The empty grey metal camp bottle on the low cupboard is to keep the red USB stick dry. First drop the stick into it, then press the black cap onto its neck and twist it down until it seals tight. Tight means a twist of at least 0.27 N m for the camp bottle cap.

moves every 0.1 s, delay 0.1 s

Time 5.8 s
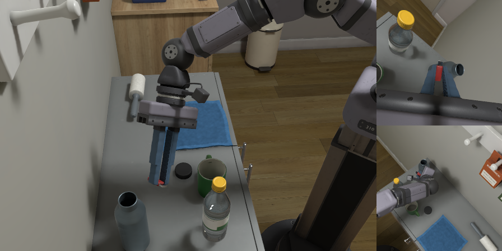C544 R484654371485572432418452467017e563569420

R490467491477515488500
R489468490477513487500
R487470488477512486500
R484475487477511485500
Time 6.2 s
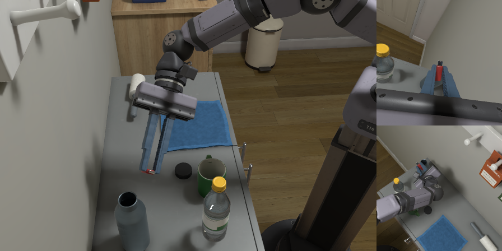C544 R479640367480550416407464501017e561571423

R480486485477509485500
R478499484477508485500
R481507486480506487500
R485508490485504490500
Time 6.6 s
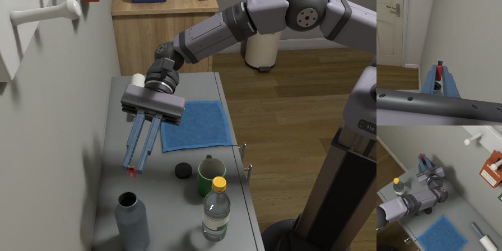C544 R471636360477526406403491521017e555587423

R492505495491503495500
R498502498
hold
R500500500501500500500
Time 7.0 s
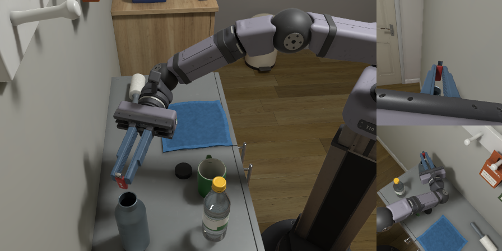C544 R468638358475517405403500525017e554592423

hold
hold
R501509501
R502519501
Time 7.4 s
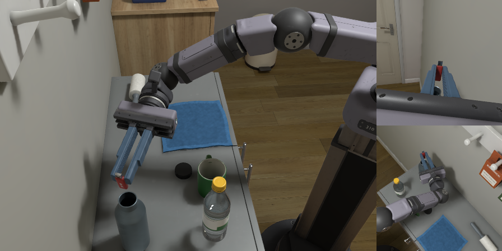C544 R468638358476517405403500525017e554592423

R501524501
R500524501
R500522501
R500518500500500500517
